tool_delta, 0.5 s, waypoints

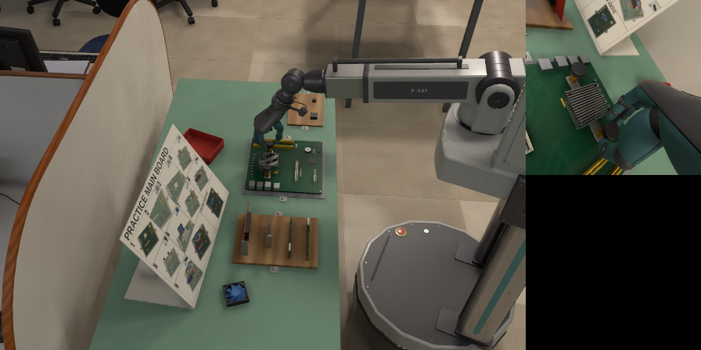R 21 1159 1301, 12 99 6, -91 14 -40, 28, tips 15 25 122, 23 68 123, 6 69 123, -8 31 78, -18 32 70. Base. Camera 1228, 0 71 71, 100 0 0

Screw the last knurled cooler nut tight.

R499499500498485374500t500500500i500500500r500500499l500500500 B500500500
